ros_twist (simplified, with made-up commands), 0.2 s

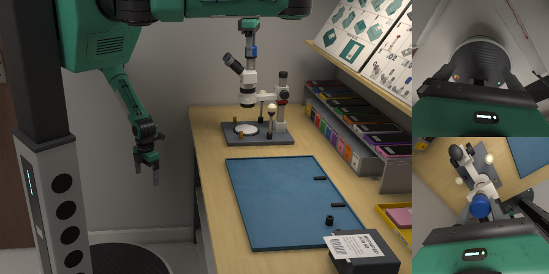R 614 -156 1139, 5 -3 -100, -86 -52 -2, 43. L 268 46 652, 0 0 -100, 0 -100 0, 110. Base. Camera -518 -1132 1494, 62 66 -43, 73 -68 2

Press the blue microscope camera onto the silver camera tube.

right_twist: {linear: {x: 0.002, y: -0.002, z: -0.027}, angular: {x: 0.00, y: 0.00, z: 0.00}}
right_gripper: {position: 0.033}
left_twist: {linear: {x: -0.002, y: 0.002, z: 0.001}, angular: {x: 0.00, y: 0.00, z: 0.00}}
left_gripper: {position: 0.110}
cmd_vel: {linear: {x: 0.000, y: 0.000}, angular: {z: 0.00}}
